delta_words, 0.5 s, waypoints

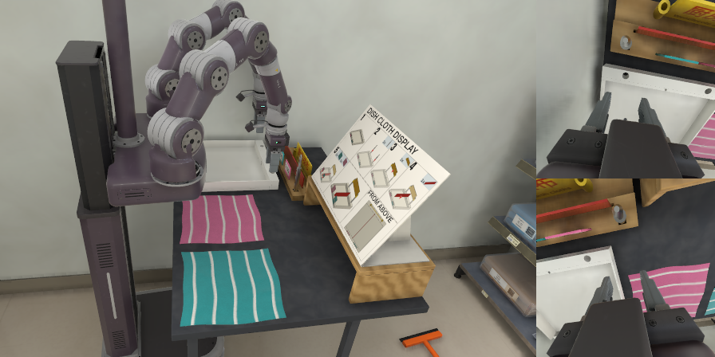R 73 640 1151, -1 100 -1, 20 0 -98, 50. L 20 636 1450, 0 100 0, 20 0 -98, 50. Base. Camera 767, 5 52 85, 100 -9 0

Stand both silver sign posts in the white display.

R right 92 down 22 away 9 tipaway 0 L right 79 down 27 away 33 tipaway 0 B500500500
